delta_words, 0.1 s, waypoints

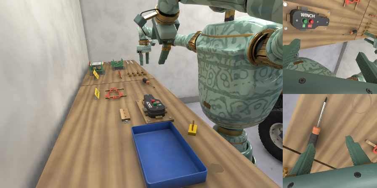R 13 203 1141, 0 100 -1, -57 -1 -82, 60. L 57 57 609, -13 75 65, -15 -66 73, 110. Base. Camera 375, -2 35 93, 100 5 0

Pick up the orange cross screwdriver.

R right 16 down 42 away 30 cw 19 tipright 1 L right 1 down 1 tipaway 0 B500500500
